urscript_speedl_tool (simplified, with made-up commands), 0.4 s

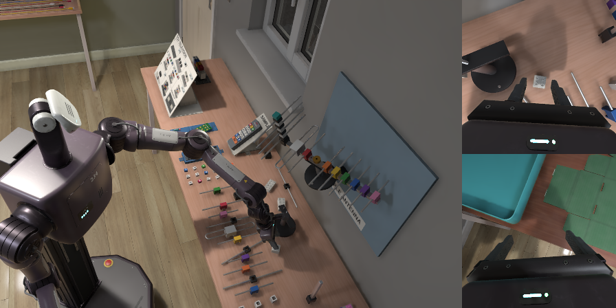R -223 1340 240, 34 88 -34, -71 0 -71, 110. L 309 1380 822, 47 88 -8, -16 0 -99, 50. Base. Camera 1448, 6 73 68, 100 -9 0

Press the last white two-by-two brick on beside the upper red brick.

right: speedl(in_tool([-0.001, 0.000, -0.001, 0.00, 0.00, 0.00]), a=5)
right: rq_move(0)
left: speedl(in_tool([-0.006, 0.008, 0.040, -0.01, -0.01, 0.01]), a=5)
left: rq_move(138)
set_base([0.000, 0.000, 0.000])
